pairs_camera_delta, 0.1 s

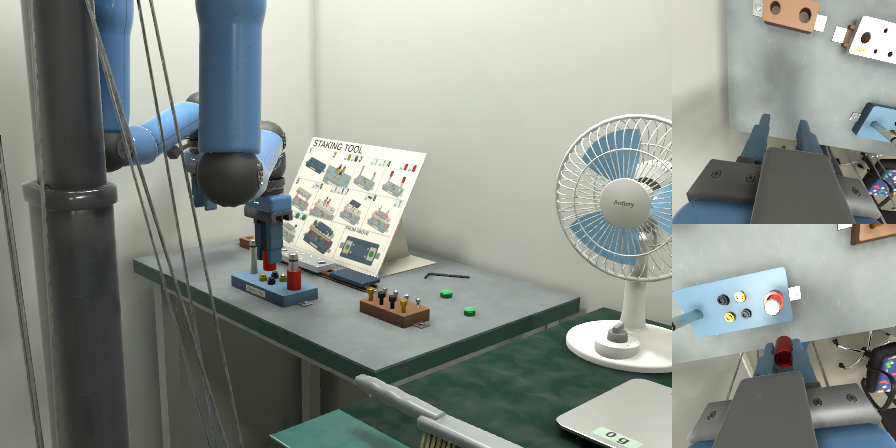R -130 60 1527, 1 97 22, 64 16 -75, 25. L -309 -49 1849, 0 97 23, 65 17 -74, 40. Base. Camera 511, 0 -97 -23

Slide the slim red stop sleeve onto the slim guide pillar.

R: position x=-26 y=-31 z=+38 rotation rx=+0.0 ry=-0.1 rz=+0.4 grip=-25 | L: position x=+0 y=+0 z=+0 | base forward=+0 left=+0 turn_left=+0.0
